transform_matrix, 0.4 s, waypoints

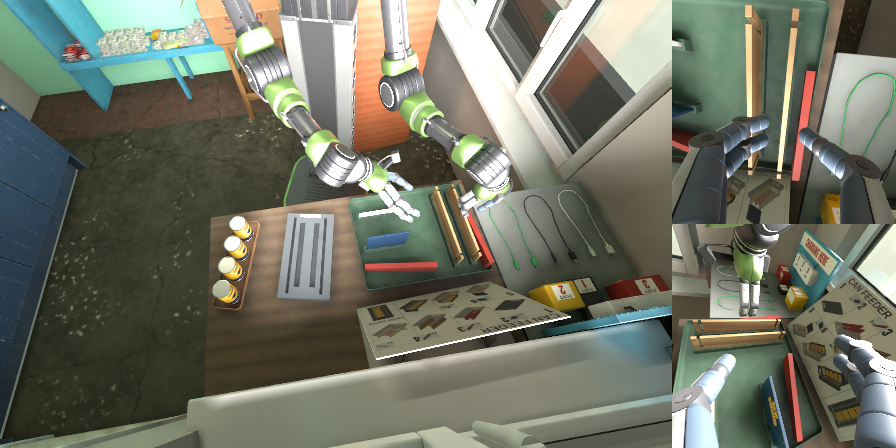R 508 375 1055, 16 84 -52, 91 7 40, 109, tips 0 -64 146, 12 62 147, -12 62 147. L 430 581 932, 2 -7 -100, -34 94 -7, 32, tips 0 25 145, 12 -24 146, -12 -24 146. Base. Camera 936 291 1734, -43 -12 -90, -19 98 -4
right matrix: -0.374 0.914 0.160 0.508 0.539 0.074 0.839 0.375 0.755 0.400 -0.520 1.055; gripper: 0.109; thumb: 0.000 -0.064 0.146; index: 0.012 0.062 0.147; middle: -0.012 0.062 0.147
left matrix: -0.939 -0.342 0.022 0.430 -0.343 0.937 -0.069 0.581 0.003 -0.072 -0.997 0.932; gripper: 0.032; thumb: 0.000 0.025 0.145; index: 0.012 -0.024 0.146; middle: -0.012 -0.024 0.146
base: 0.000 0.000 0.000

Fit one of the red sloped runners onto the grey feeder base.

right matrix: -0.372 0.914 0.163 0.507 0.545 0.073 0.835 0.374 0.752 0.399 -0.525 1.054; index: 0.012 0.063 0.147; middle: -0.012 0.063 0.147
left matrix: -0.940 -0.341 0.027 0.429 -0.342 0.938 -0.059 0.577 -0.005 -0.065 -0.998 0.902; thumb: 0.000 0.026 0.145
